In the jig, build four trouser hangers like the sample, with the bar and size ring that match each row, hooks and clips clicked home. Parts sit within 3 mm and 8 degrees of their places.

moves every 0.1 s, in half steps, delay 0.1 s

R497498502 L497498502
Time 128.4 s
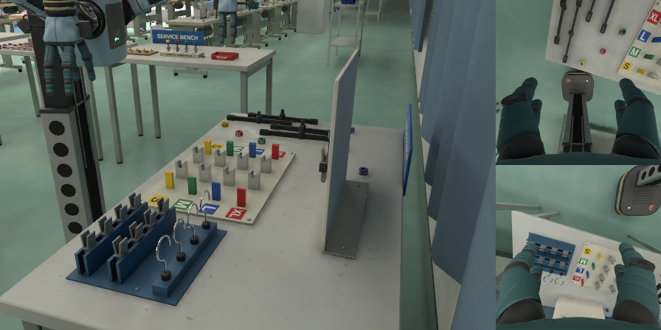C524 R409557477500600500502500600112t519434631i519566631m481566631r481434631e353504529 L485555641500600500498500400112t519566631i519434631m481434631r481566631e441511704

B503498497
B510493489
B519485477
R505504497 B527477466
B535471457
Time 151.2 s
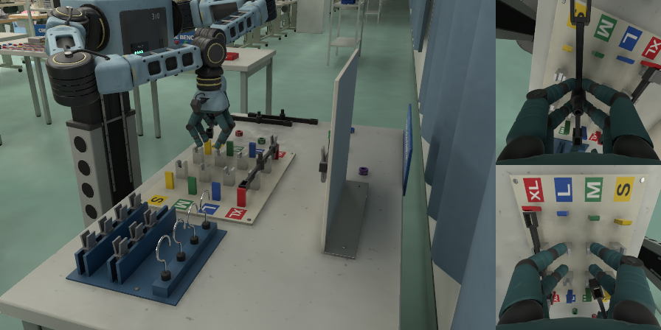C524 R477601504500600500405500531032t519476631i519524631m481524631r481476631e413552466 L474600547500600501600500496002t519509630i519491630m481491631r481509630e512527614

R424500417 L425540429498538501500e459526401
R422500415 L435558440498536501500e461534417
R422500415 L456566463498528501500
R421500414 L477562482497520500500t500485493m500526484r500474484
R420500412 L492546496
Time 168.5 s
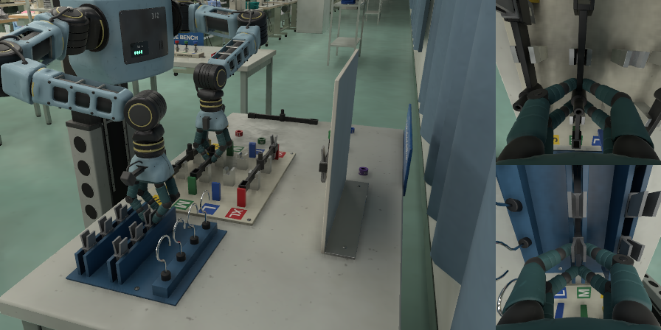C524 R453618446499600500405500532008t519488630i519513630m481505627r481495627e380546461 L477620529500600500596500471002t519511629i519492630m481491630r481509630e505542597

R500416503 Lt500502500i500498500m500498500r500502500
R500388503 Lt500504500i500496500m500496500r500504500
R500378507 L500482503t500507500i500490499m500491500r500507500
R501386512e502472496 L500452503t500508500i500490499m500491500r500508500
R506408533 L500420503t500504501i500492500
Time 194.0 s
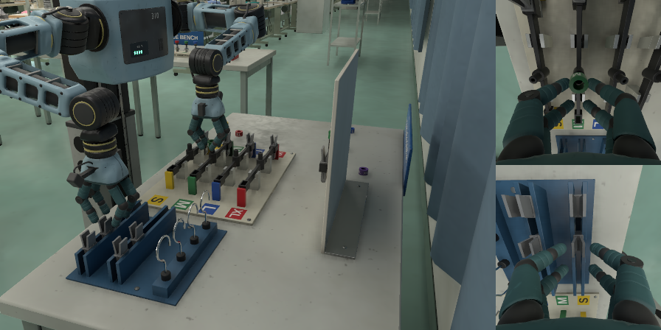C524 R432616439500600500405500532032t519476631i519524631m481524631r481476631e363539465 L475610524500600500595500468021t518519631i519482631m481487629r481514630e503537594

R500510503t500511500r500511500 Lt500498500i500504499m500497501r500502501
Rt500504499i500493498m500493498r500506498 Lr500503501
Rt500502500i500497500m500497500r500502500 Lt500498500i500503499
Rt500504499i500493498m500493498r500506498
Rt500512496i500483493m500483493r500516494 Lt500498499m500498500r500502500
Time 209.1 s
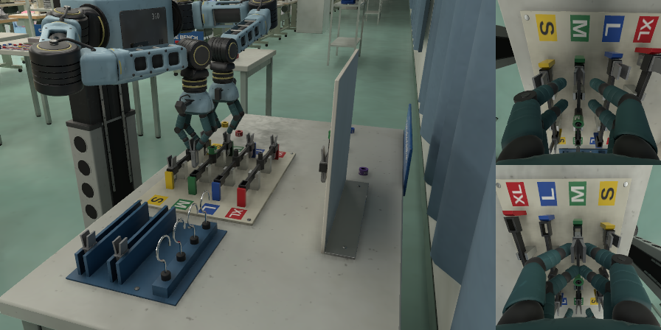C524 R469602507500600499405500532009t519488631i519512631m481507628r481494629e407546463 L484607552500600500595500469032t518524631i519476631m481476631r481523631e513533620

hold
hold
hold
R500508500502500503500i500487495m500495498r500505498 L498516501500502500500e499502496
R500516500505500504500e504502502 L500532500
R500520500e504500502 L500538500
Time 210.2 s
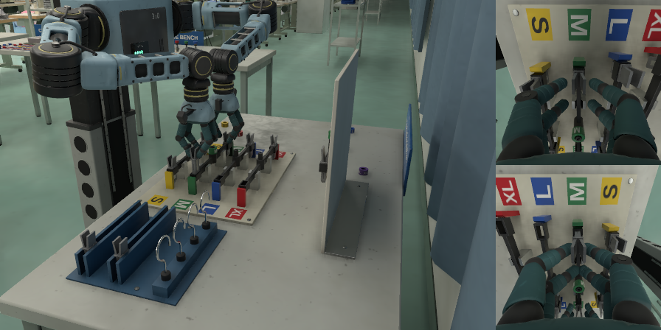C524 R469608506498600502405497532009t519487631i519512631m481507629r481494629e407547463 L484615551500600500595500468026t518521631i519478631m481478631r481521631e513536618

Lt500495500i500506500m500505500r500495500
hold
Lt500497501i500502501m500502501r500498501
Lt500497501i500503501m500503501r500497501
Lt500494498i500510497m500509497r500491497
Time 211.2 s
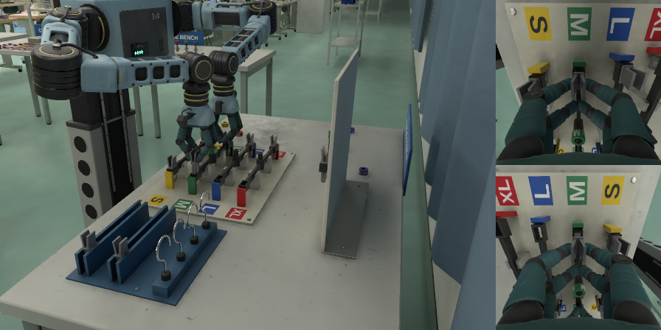C524 R469611506498600502405498532009t519487631i519512631m481507629r481494629e407548463 L484616551500600500595500468008t518512630i519488630m481494627r481505627e513537618

R497540502t500512495i500480490m500488494r500512494 L498504501t500476487i500535477m500526482r500473482
R500536503500498500500t500519491i500470482m500479487r500521487 L500514503t500472483i500540470m500532475r500468475
R498532501t500521489i500468479m500477485r500523484 L500522503m500531476
R500530503r500523485 L498528504t500473484i500539471r500470476
R498532501t500522489i500466478m500475484r500525483 L500530503i500540470m500532475r500469475
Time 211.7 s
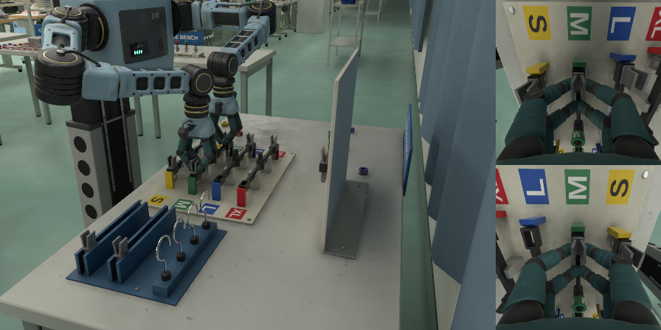C524 R469617506498600501405498531006t519489630i519511630m481506628r481496628e408551464 L484617551501600500595499468006t518511629i519489630m481495628r481504628e513537618

Rt499525486i500463474m500471479r500529478 Lt500472483i500541468m500533473r500467473
R498514501t499528483i500459468m500467473r500533472 L501516502t500484493i500523488m500519489r500481489
R498490501t499529482i500457466m500465471r500534470 L501502502t500499500i500499500m500499500r500500499
R500478503t500530481i500457465m500465470r500535469 L501492502t500502500i500497500m500498500r500502500
R500478503 L498488501t500504500i500496500m500496500r500504500
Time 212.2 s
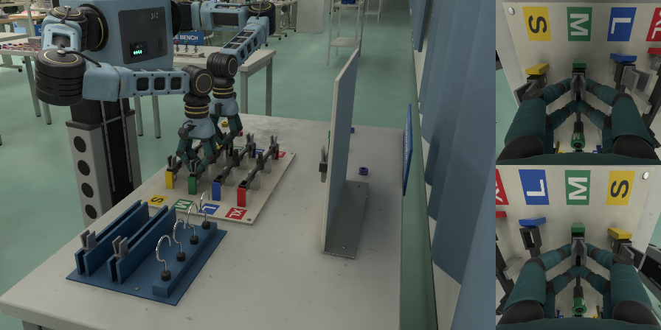C524 R469617506498600501405498531006t518489629i519511630m481505628r481496628e408551464 L484617551501600501595500468009t518512629i519487630m481493628r481506628e513537617

L497486502i500498500
Rt500529482i500457465m500466471r500534470
Lt500499500
Lt500501501i500498501m500495502r500506502
Lm500494502r500507502
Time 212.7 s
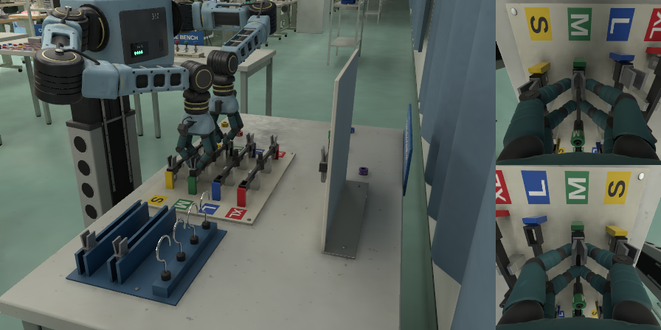C524 R469615506498600502405497531006t519489629i519512630m481505628r481496628e407550463 L484615551500600500595500468015t518515629i519484630m481490628r481509628e513537618

Ri500457466m500466472r500533471 Lt500502501
R498500501t500522488i500465477m500473481r500527480 Lt500502501m500495501r500505501
R498510501t500508497i500487495m500490495r500510495 Lt500502501i500499500m500496501r500504501
R498522501t500499500i500501500m500501500r500499500
R500520503t500497500i500503500m500503500r500497500 Lt500501500i500499500m500498501r500502501
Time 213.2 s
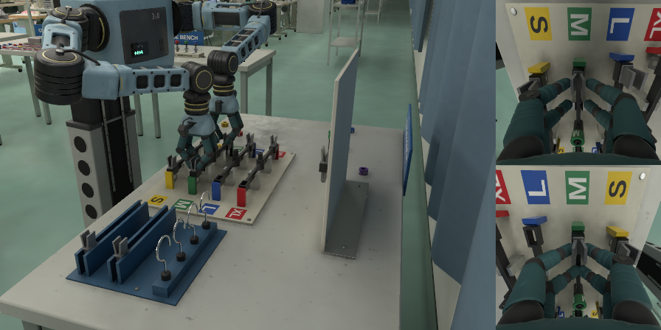C524 R469616506498600502405497531008t519489629i519513631m481506628r481495628e407551464 L484615551500600500595500468020t518518631i519482631m481483630r481517630e513537618

R500506503t500495500i500504500m500505500r500495500 Lt500495500i500504500m500503501r500496501
R498472504t500488501i500510500m500512502r500486502 L500502503
R497440500t500488501i500511500m500513502r500485502 Li500505500m500505500r500495500
R495420489t500494501i500507500m500511502r500488502 Lt500497499i500505499m500505498r500494498
R491418474m500507501r500493501 L497502502t500487494i500519491m500520490r500480490
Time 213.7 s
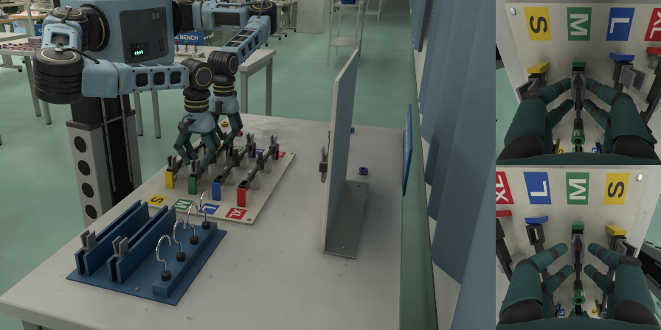C524 R469612506498600502405498531031t519476630i519523631m481518630r481482630e407550463 L484616551500600500595500468012t518514631i519485631m481486631r481514631e513537618

R483432441m500504501r500496501 Lt500478488i500531481m500531481r500469481
R474450408 L498500501t500478488i500532480m500527482r500473482
R465470382498502501500 L498492501t500480490i500531482m500523486r500477485
R463484372m500501500 L498486501
R460494369497500500500 L498484501i500531481
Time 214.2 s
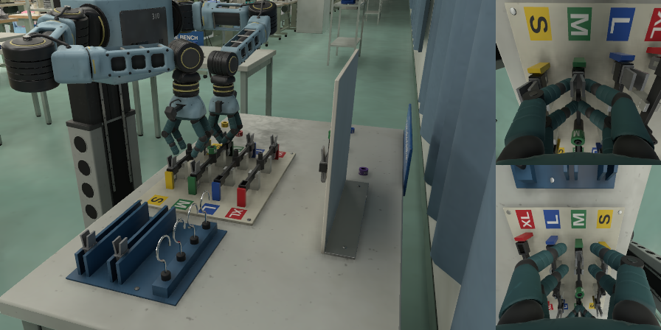C524 R465600489498600502405497531032t519476631i519524631m481523631r481477631e396544460 L484615551500600500595500468008t518511630i519488630m481495627r481505627e513537618

R460500369 L500486503
R460502369 Li500530482
R460504369497500500500 Lm500522486r500478486
R462502367 Lt500481491
R463502369
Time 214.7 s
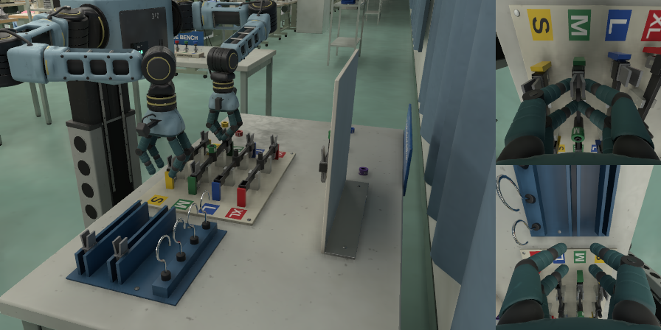C524 R456600461498600501405498531032t519476631i519524631m481524631r481477631e381542460 L484613551500600500595500468008t518511630i519487630m481495627r481505627e513536619

R464502373
R464504381e488492501
R466504387496502498500 Lt500482491i500529483m500521487r500479487
R469504394
R474510408
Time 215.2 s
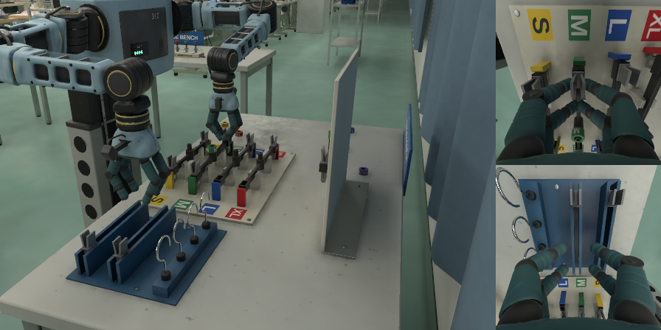C524 R448601434499600501405499532032t519476631i519524631m481524631r481477631e377540461 L484614551500600500595500468008t518512630i519488630m481495627r481505627e513536619

R477518423
R484530447
R492538469
R496534488
R498524497
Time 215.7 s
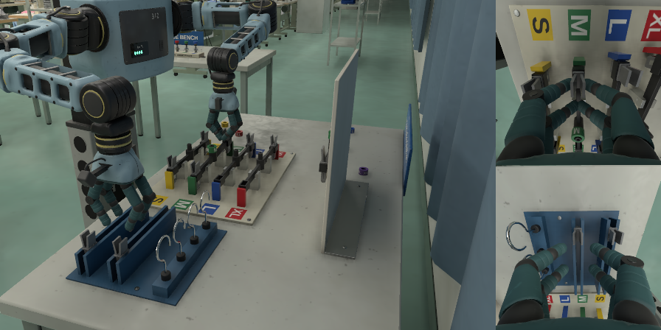C524 R444607420500600501405499532032t519476631i519524631m481524631r481477631e379541460 L484614551500600500595500468008t518512630i519488630m481495627r481505627e513536619

hold
R500504503
hold
hold
hold
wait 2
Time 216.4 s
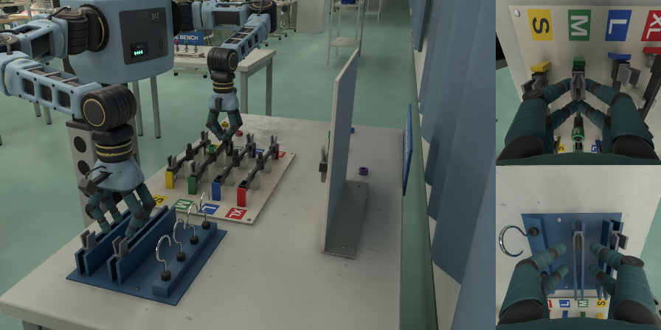C524 R445609420500600500405500532032t519476631i519524631m481524631r481477631e380542460 L484614551500600500595500468008t518512630i519488630m481495627r481505627e513536619

R500496503
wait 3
R498514504500498500500
R499530506
R499538506
R498532504
R498526504
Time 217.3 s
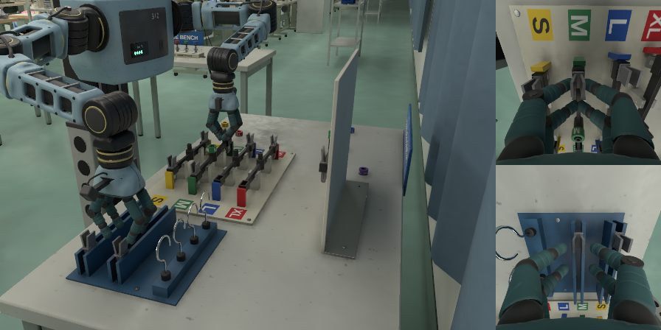C524 R445613420499600500405499531032t519476631i519524631m481524631r481477631e381543460 L484614551500600500595500468008t518512630i519488630m481495627r481505627e513536619

R498520504t500505500i500495500m500494500r500506500
R500514503t500511500i500489500m500488500r500511500
R500510503t500511500i500489500
Rt500504499i500493498m500493498r500508498
Rt500503500i500497500m500497500r500503500
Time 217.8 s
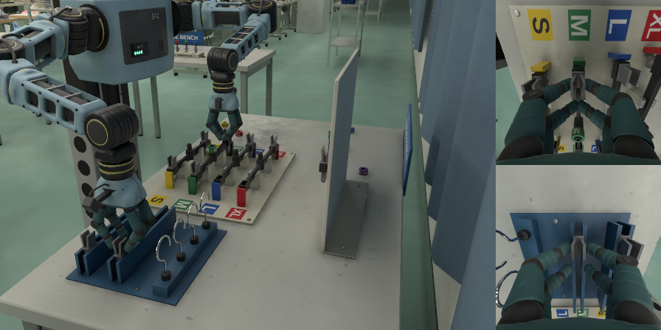C524 R445618420500600500405500531015t519485631i519516631m481515631r481485631e382545460 L484614551500600500595500468008t518512630i519488630m481495627r481505627e513536619

Rt500505498i500492497m500492497r500508497
Rt500512495i500483493m500483492r500517492
Rt499518491i500473486m500475486r500525485
Rm500480488r500520488
R500482503m500481489 L500504503t500491496i500516493m500511494r500489494
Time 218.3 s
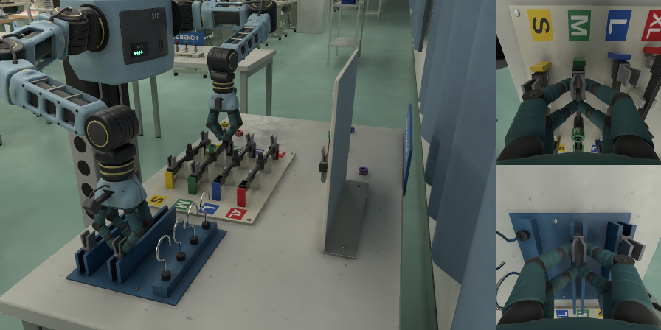C524 R445618420500600500405500531009t519488630i519513630m481505628r481494628e382545461 L484614551500600500595500468008t518512630i519488630m481495627r481505627e513536619

R500452503 L500516503t501500500i500499500m500499500r500499500
R500420503 L500520503t500502500i500498500m500498500r500502500
R498394504 L498516504t500504500i500496500m500496500r500504500
R500388507 L500492503t500510500i500491500m500489501r500512501
R504398512 L503460500t500511501i500491500m500487502r500514502
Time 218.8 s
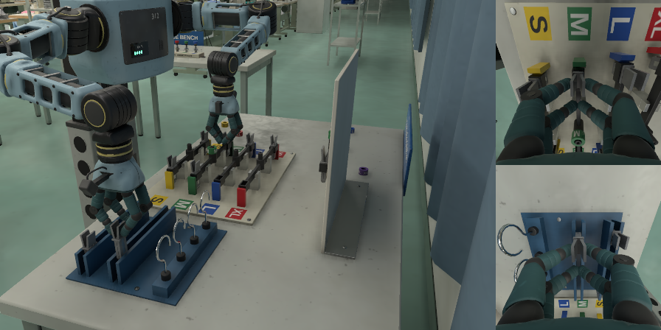C524 R445607420500600500405500531008t518488630i519513630m481505628r481495628e380542461 L484616551500600500595500468014t519514630i519485630m481492628r481507628e513537618

R512422531 L514434500t500507501m500488503r500513503
R526448557 L528422497
R540470584 L548426495m500495501r500505501
R550486604 L569442493
R555496615e519494496 L573466492
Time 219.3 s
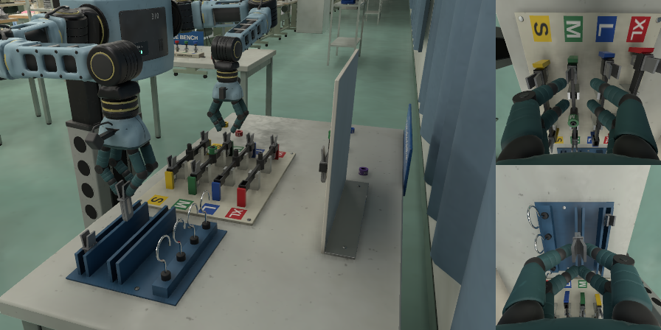C524 R448592428500600500405500531008t518488630i519513630m481505628r481495628e379539460 L489604551500600500595500468032t519524631i519476630m481478631r481522631e514532621

R556502620e528498497 L566490492500498500500
R557504621 L548514495
R557506621 L528532497
R557506621t501516493i499474486 L512536499
R557506621 L501530502
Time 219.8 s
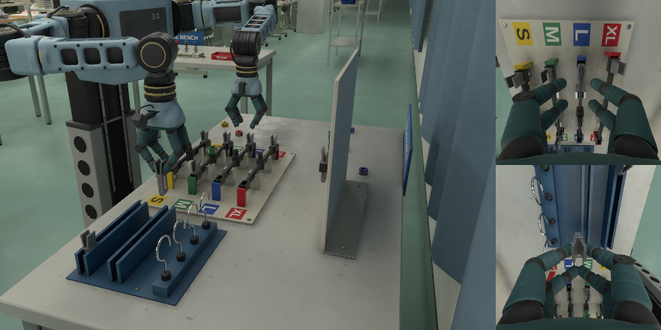C524 R461592453499600499405500531008t518488630i519513630m481505628r481495628e385539460 L501603549500600500595500469032t519524631i519476630m481476631r481524631e514532622

R557506621i499474486 L500518503
R557506621i499474486
R558506623500500500500i499474486
R557506621i499474486e589502518
R555510615i499474486e588506523
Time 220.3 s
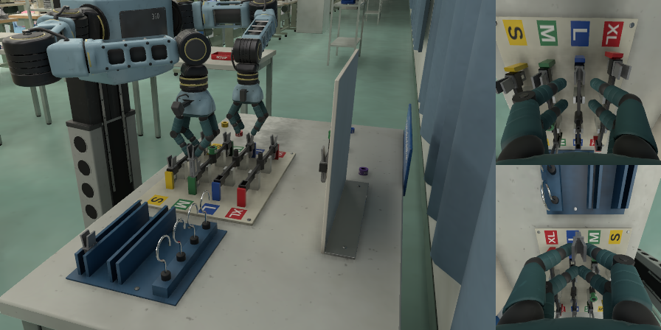C524 R474594478499600499405499531008t519489630i519513630m481505628r481495628e400542461 L502607548500600500595500469032t519524631i519476630m481476631r481524631e514534622

R551516606i499474486e580510526
R538526584i499474486e565516525
R524538554i499474486e543516519
R511536529i499474486
R504526512i499474486
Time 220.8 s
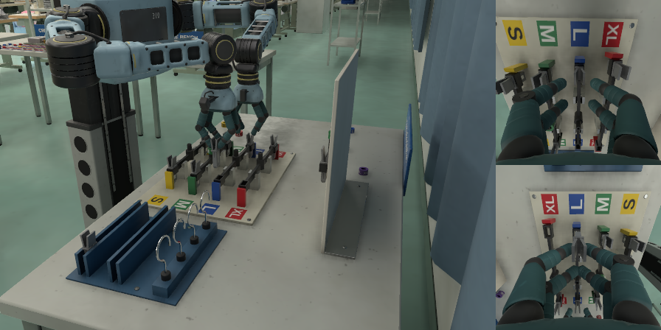C524 R484598498499600499405499531008t519489630i519513630m481505628r481495628e416544465 L502607549500600500595500469032t519524631i519476630m481476631r481524631e514534622

R498514504i499474486
R498508501i499474486
Ri499474486
Ri499474486
Ri499474486
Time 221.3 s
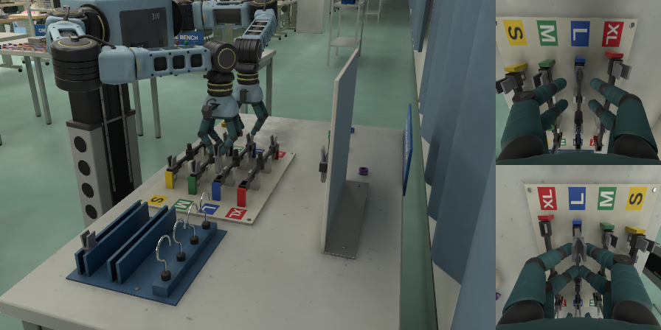C524 R485602499499600499405499531008t519489630i519513630m481505628r481495628e416545466 L501607548500600500595500469032t519524631i519476630m481476631r481524631e514534622

Ri499474486
Ri499474486
Ri499474486
Ri499474485
Ri499474485
Ri499474485
R498500501i499474486
Ri499474486
Ri499474486
Ri499474486
Ri499474486
Ri499474486
Ri499474486 L500502503
R500506500i499474486 L500516503
R500514500501498502500i499474486 L500530500
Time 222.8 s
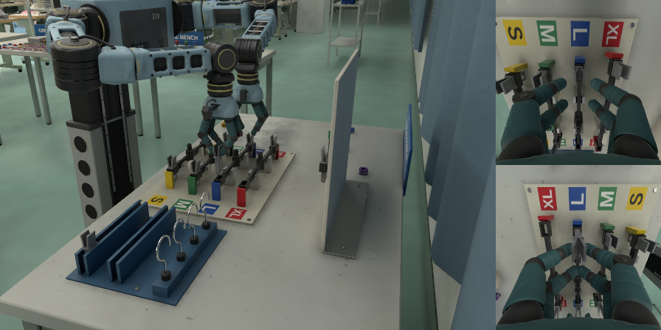C524 R485602499499600499405499531008t519488630i519513630m481505628r481495628e416545466 L502607548500600500595500469032t519524631i519476630m481476631r481524631e514534622

R500518500502498503500i499474486 L500534500
R501518502i499474486 L500532500500502500500
R501516502i499474485 L498526501
R500516503i499474485 L498522501t500494500i500505500m500505500r500495500
Ri499474485 L498514501t500488500i500511500m500511500r500488500
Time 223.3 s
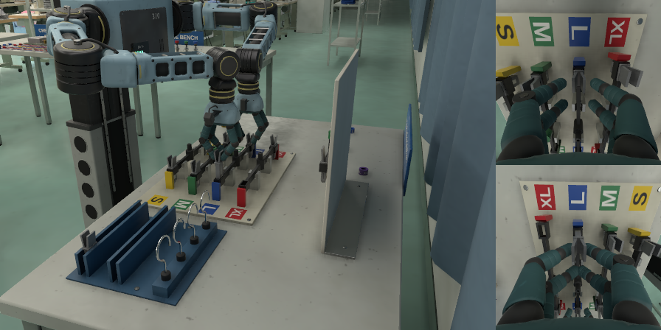C524 R485606499498600501405498530008t519488630i519513630m481505628r481495628e417547466 L502614548500600500595500468032t519524631i519476630m481476631r481524631e514537621

Ri499474486 L498508501m500511500r500489500
Ri499474486 L500504503t500498499i500503499m500503499r500496499
Ri499474485 Lt500492497i500512496m500512495r500488495
Ri499474485 Lt500486494i500521491m500521490r500479490
Ri499474485 Lt500482492i500526487m500526487r500475487
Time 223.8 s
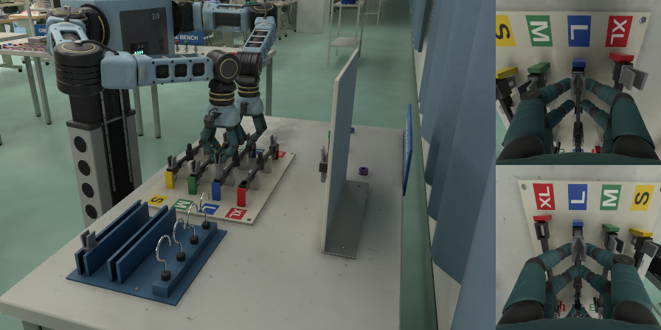C524 R485607499498600501405498530008t519488630i519513630m481505628r481495628e417547466 L502616548500600500595500468010t519513630i519486630m481490628r481509629e514538621

Ri499474485 Lm500518490r500482490
Ri499474485 Li500525487
Ri499474485
R498502501i499474485r500519489 Lt500481490i500529483m500521487r500478486
R498518501i499473485 Lt500477488i500534479m500526483r500474482
R498536501 Lt500477487i500534478m500527482r500473481
R498544501 Li500535477m500527481
R498542501t500520490i499469481m500477485r500524484 L498502501t500473483i500539471m500531475r500469475
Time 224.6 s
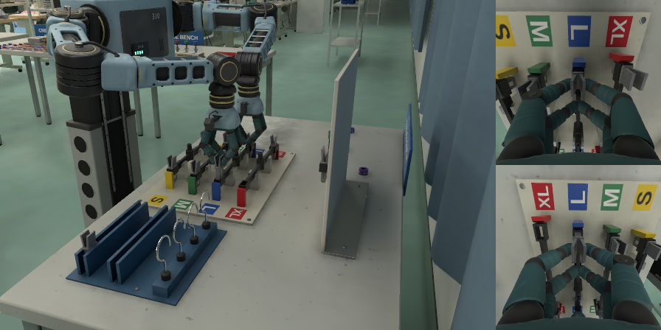C524 R485610498498600500405498530008t519488630i519513630m481505628r481495628e417548467 L502616548500600500595500468008t519511629i519487629m481495627r481505627e514538621

R498538501t500527484i499460469m500468474r500533473 L498510501t500469479i500544463m500536468r500464467
R497536502t500528483i499459467m500467472r500534472 L497520502t500468478i500544461m500537466r500463466e499502496
R497530502i499459467 L497524502
R497530502i499459467m500466472r500534471 L497530502i500544461
R498530501t499530481i500458466m500465470r500535469 L498530501
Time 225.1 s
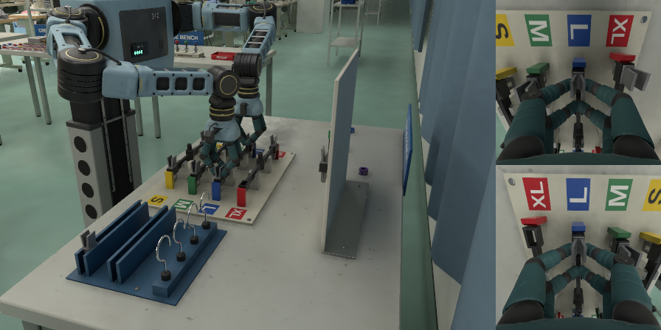C524 R485617498498600500405498530007t519489629i519512629m481505627r481495628e417551467 L502616548500600500595500468007t519511629i519488629m481495627r481504627e514538620

R498524501t499531480i500457464m500464467r500537467 L498526501t500475485i500536474m500530476r500470476
R498504501t499532479i500456462m500463465r500538465 L500512503t500491496i500514494m500512494r500488494
R498484501t500532478i500456461m500462464r500538464 L501498502t500501500i500498500m500499500r500501500
R500480503 L501492502t500502501i500496501m500497500r500503500
R500480503 L498488501
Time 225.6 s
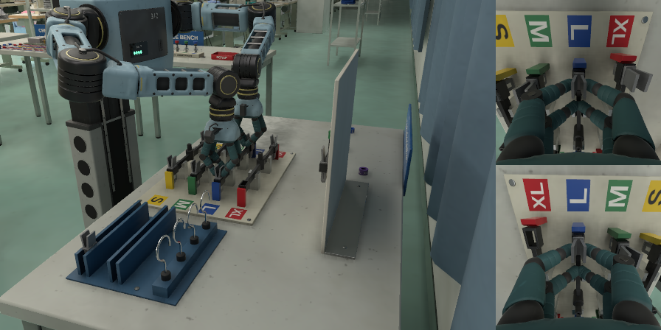C524 R485617498498600499405498530006t519489629i519512629m481504627r481495627e418551467 L502617548500600501595500468009t519513628i519487628m481494628r481506628e513538619

Ri500455460 Li500499500
R495490503 Lt500501500
hold
Li500501500
hold
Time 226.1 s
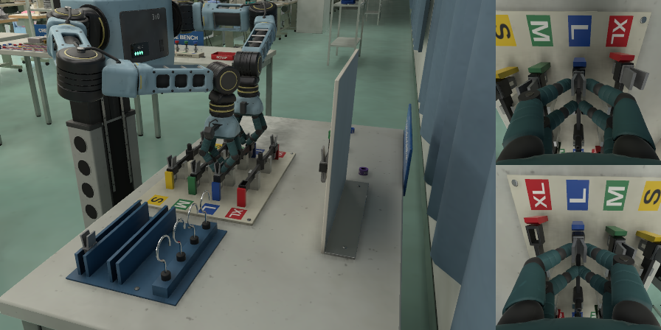C524 R485614499498600500405498530007t519489629i519512630m481504627r481495627e417550467 L502615548500600500595500468014t519515629i519485629m481492627r481508627e514537620

hold
Li500501500
R498504501t499517491i500473484m500478485r500523485
R498516501t499500500i500499500m500499500r500499500
R498520501t500498500i500502500m500502500r500498500
Rt501496500i500504500m500504500r500496500
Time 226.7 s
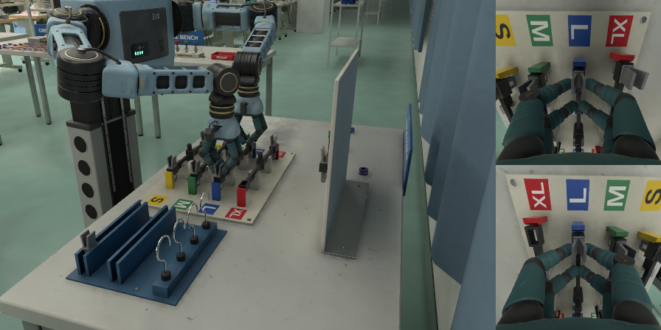C524 R485616499498600501405498530010t519487629i519514630m481506628r481493628e417550467 L502616548500600500595500468014t519515629i519485629m481492627r481508627e514537620

R498488501t500491500i500509500m500512501r500489501 L500500503t500499502i500501502m500496504r500504504
R498456501t500488501i500511500m500514502r500487502 L500502503
R496428498t499493501i500507500m500513502r500488502 Lt500498501i500502501
R489416491t500497501i500503501m500508502r500492502 L498502501t500495498i500508497m500506498r500494498
R474424470m500505501r500495501 Lt500482491i500526485m500526485r500474485
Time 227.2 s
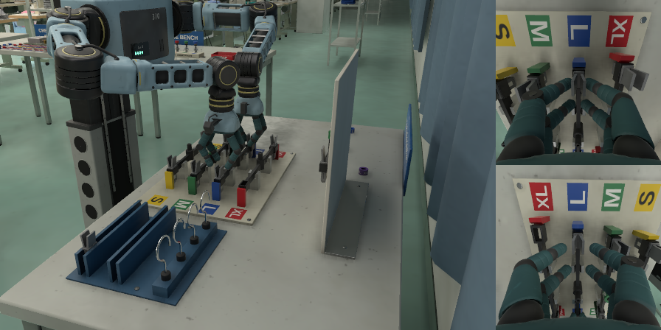C524 R485609498498600500405498530031t519476630i519524630m481520630r481480630e417549466 L502616548500600500595500468013t519514631i519486631m481488631r481512631e514537620

R453442445500500500500t500500501m500503501 Lt500474484i500537474m500536473r500464473
R436462420 L498496501t500479488i500532480m500527481r500473481
R425476406r500499500 L497488502t500480490i500531481m500525483r500474483
R419488400 L497484502t500480490m500526483
R417496397500502500500 L500486503i500532480m500526482r500474482
